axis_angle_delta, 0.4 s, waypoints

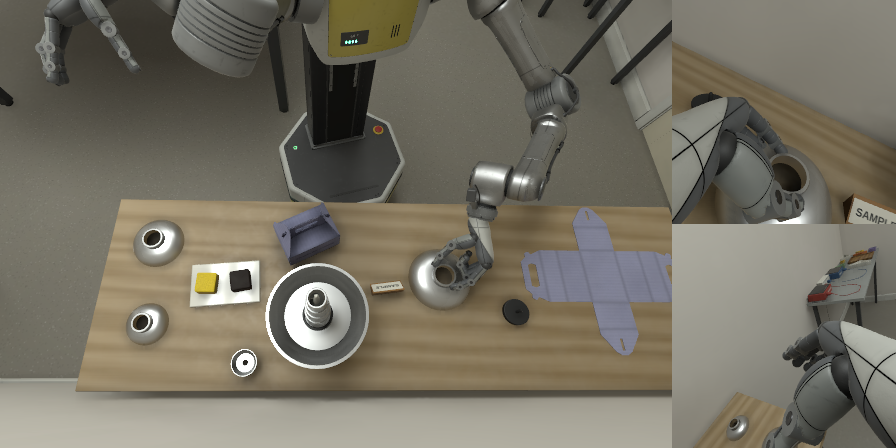R 280 -555 372, 81 -4 -58, -5 -100 -1, 104, tips 9 -10 133, 25 112 135, 7 113 135, -11 113 131. L 710 20 45, 25 -75 -61, -93 -35 5, 30, tips 13 -17 134, 17 -80 135, 7 -47 73, -11 -44 64. Camera 819 -304 845, -34 13 -93, 27 96 4

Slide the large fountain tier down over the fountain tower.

right position: 0.0 0.0 0.0; rotation: -0.55 -0.80 -0.25 0.1
left position: 0.0 -0.2 2.9; rotation: -0.79 -0.31 -0.53 0.5; gripper: 1.6; thumb: 0.2 -2.6 -0.6; index: 0.3 2.6 -0.7; middle: 0.0 -0.1 -0.5; ring: 0.0 -0.1 -0.3
